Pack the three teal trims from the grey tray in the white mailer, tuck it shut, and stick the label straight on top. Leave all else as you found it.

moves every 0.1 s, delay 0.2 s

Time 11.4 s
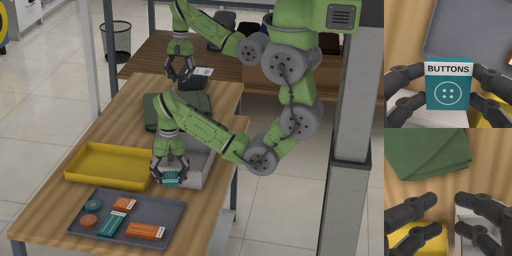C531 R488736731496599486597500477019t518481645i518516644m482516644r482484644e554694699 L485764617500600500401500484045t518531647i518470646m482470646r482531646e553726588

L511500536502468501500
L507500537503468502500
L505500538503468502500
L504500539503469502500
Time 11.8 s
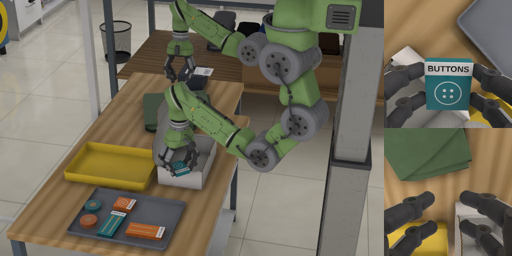C531 R488736731496599486597500477027t518478646i518522646m482521646r482478646e554694699 L490765633498600501419499441045t518531647i518470646m482470646r482531646e552724591

L504499539503469502500
L504499537503470503500
L504499531503474502500
L503500522502481501500
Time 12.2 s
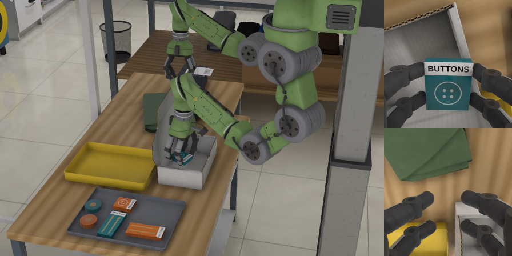C531 R488736731496599486597500477028t518478646i518522646m482522646r482478646e554694699 L492765650493600502454499411045t518531647i518470646m482470646r482531646e549722597

L502499511501490501500
L501499503
hold
L501499499501500500500
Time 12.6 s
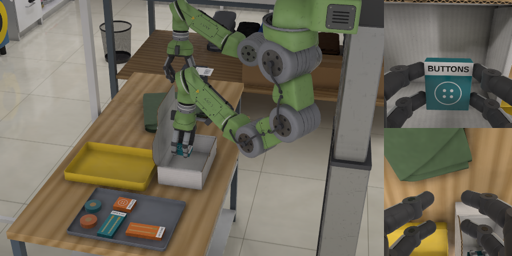C531 R488736731496599486597500477028t518478646i518522646m482522646r482478646e554694699 L492765658491600502476499403045t518531647i518470646m482470646r482531646e547721600

hold
hold
L497508499
L494517499
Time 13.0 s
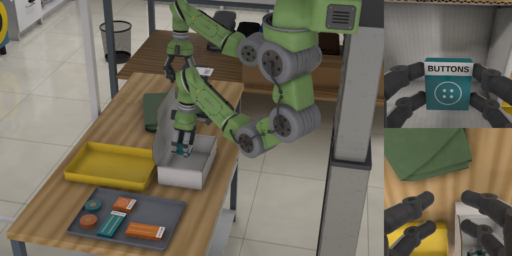C531 R488736731496599486597500477028t518478646i518522646m482522646r482478646e554694699 L492765658491600502477500403045t518531647i518470646m482470646r482531646e547721600

L494522499
L495524500
L497525500
L499524499
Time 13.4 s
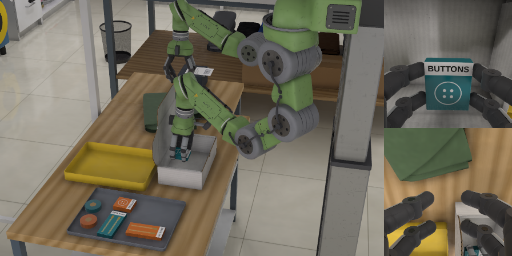C531 R488736731496599486597500477028t518478646i518522646m482522646r482478646e554694699 L490773658491600502476500403045t518531647i518470646m482470646r482531646e547723600

L501520499
L501517499
L501512499
L501509499t500494499i500509498m500509498r500490498
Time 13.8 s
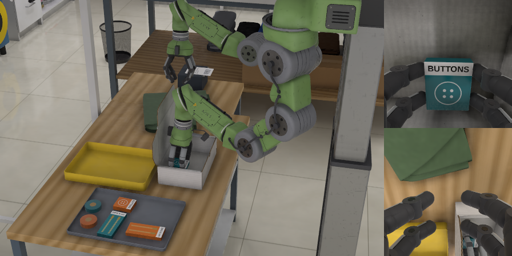C531 R488736731496599486597500477028t518478646i518522646m482522646r482478646e554694699 L489782658491600502476500403045t518531647i518470646m482470646r482531646e547725600

Lt500498499i500503499m500503499r500497499
L501501499t500501500i500499500m500499500r500501500
Lt500501500i500499500m500499500r500501500
Lt500502500i500498500m500498500r500502500
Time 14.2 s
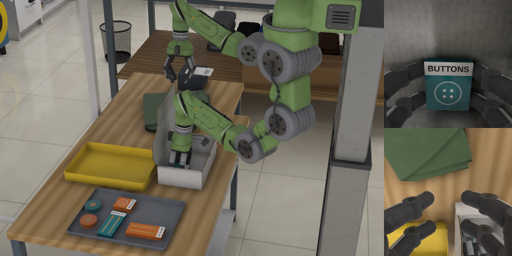C531 R488736731496599486597500477028t518478646i518522646m482522646r482478646e554694699 L489786658491600502476500403047t518532647i518469646m482469646r482532646e547726600

Lt500502500i500498500m500498500r500502500
Lt500504500i500496500m500496500r500504500
hold
hold
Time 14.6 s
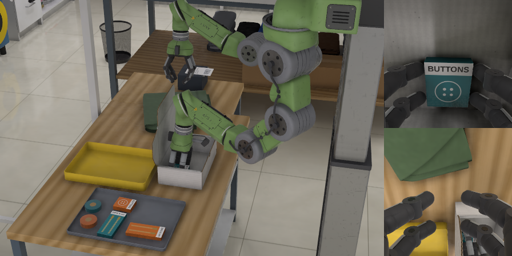C531 R488736731496599486597500477028t518478646i518522646m482522646r482478646e554694699 L489786658491600502476500403053t518534647i518466647m482466646r482534646e547726600

hold
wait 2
L502488498
L503477498
L505467498
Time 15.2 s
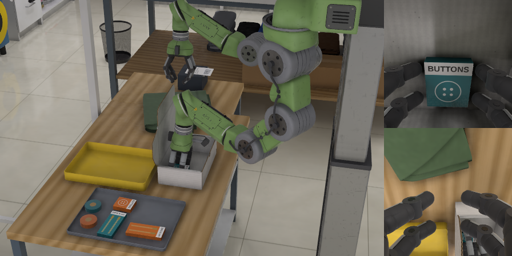C531 R488736731496599486597500477028t518478646i518522646m482522646r482478646e554694699 L490784658491600502476500403057t518536647i518464647m482464646r482536646e547726599

L506463496
L504464488500496499500
L502471477500490498500
L498482462500483497500
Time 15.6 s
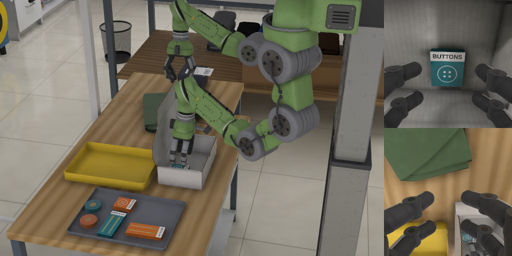C531 R488736731496599486597500477028t518478646i518522646m482522646r482478646e554694699 L491770656491600503478501402057t518536647i518464647m482464646r482536646e548722598

L495493450500478496500
L494499443500475496500
L493500440499474496500
L488500441499473496500
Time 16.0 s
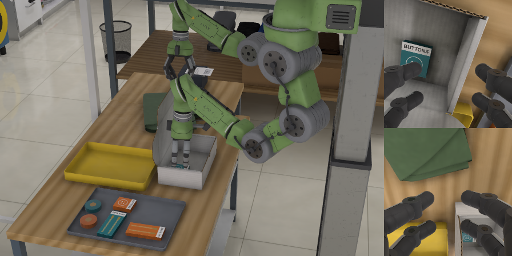C531 R488736731496599486597500477028t518478646i518522646m482522646r482478646e554694699 L490765637495600501508502400057t518536647i518464647m482464646r482536646e553720590

L480502445500472497500
L470504452500472498500
L461505459499473499500
L456506465499474500500
